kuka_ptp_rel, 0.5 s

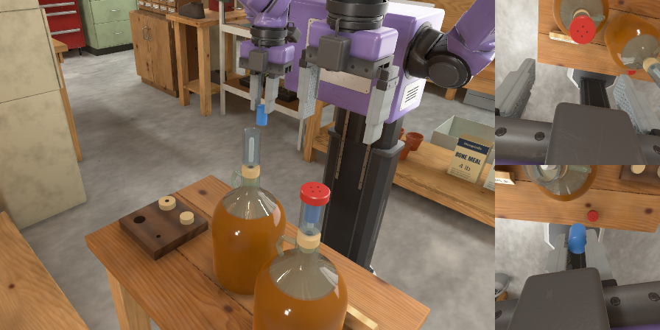R joints 132 18 70 105 97 90 -146, 409 8 391, 7 2 -100, 28 -96 0, 21. L joints 152 28 31 83 -5 -102 55, 530 252 479, 0 0 -100, 0 -100 0, 94. Torso joints 759. Base. Camera 952 490 692, -62 -59 -52, -70 71 2

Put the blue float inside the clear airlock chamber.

R: PTP_REL {A1 -1.88, A2 -10.25, A3 -0.75, A4 -20.38, A5 0.46, A6 7.05, A7 -11.22}
R: GRIP(15.1)
L: PTP_REL {A1 0.11, A2 -0.07, A3 0.03, A4 0.12, A5 0.03, A6 0.01, A7 0.12}
